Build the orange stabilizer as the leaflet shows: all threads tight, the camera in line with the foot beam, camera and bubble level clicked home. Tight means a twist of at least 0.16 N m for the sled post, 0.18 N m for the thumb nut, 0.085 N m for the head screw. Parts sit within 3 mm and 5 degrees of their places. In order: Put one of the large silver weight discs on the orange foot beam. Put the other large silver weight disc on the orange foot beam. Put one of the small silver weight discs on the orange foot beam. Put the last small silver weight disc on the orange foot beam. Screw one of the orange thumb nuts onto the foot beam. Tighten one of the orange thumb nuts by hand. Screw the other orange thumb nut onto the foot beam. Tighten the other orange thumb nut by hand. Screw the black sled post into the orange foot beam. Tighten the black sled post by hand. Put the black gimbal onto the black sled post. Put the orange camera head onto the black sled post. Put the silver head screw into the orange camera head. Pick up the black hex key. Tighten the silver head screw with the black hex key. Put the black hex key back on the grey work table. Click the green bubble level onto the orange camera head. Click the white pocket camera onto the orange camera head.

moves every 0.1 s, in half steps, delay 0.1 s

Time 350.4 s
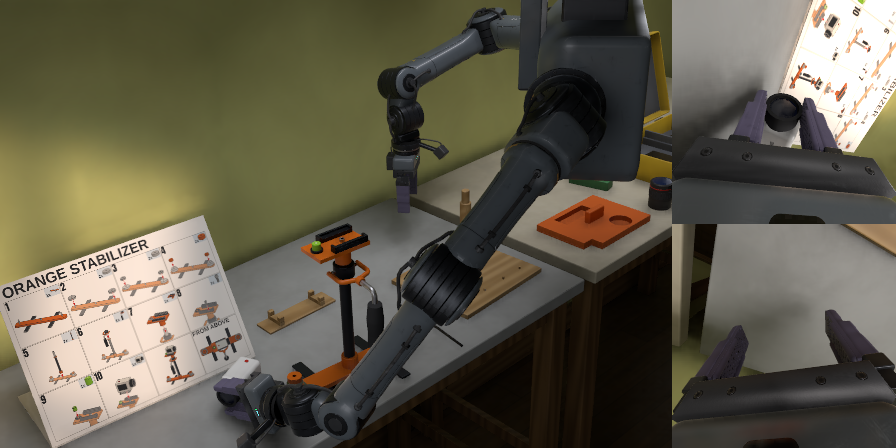C527 R536739741500600500476500403094e590648783 L440753580428531562470405513041e534669530

hold
hold
hold
hold
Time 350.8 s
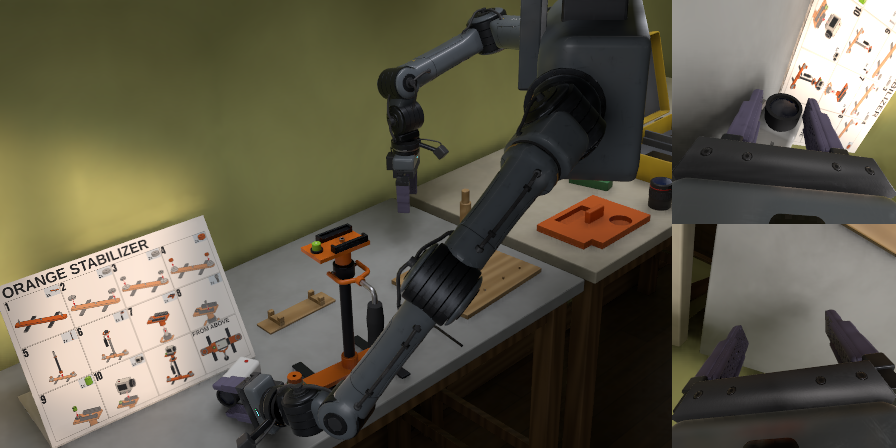C527 R536739741500600500476500403094e590648783 L440753580428531562470405513050e534669530

hold
hold
L527486479
L548474461500500498520e524456453
L540474466492500487500
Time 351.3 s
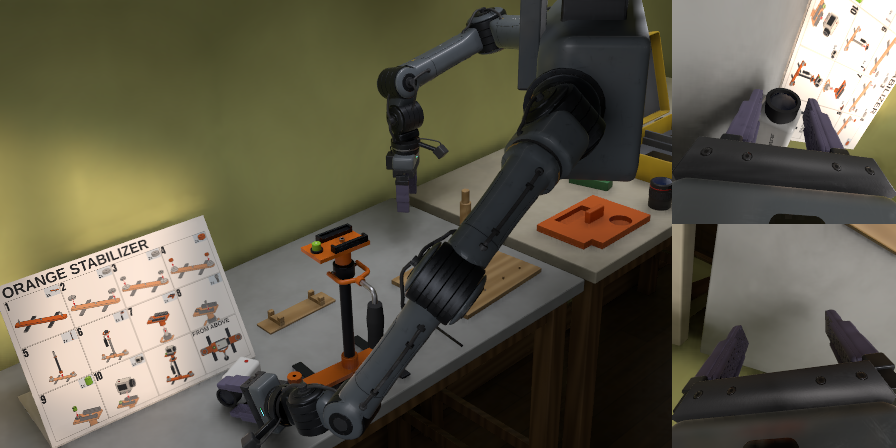C527 R536739741500600500476500403094e590648783 L445750575428532561470406514050e536665525

L521478494483500475500
L505484517479498465500
L499490527476496460500
L497490527472498458500
